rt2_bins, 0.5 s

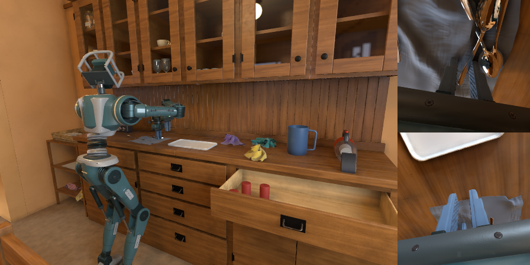R 486 -117 290, 0 0 -100, -100 -4 0, 18. L 527 30 199, 0 0 -100, 100 -1 0, 19. Base. Camera -770 -1289 599, 80 56 -20, 57 -82 -3

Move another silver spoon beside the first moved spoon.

0 128 128 128 128 128 128 213 129 128 129 128 128 128 215 128 128 128
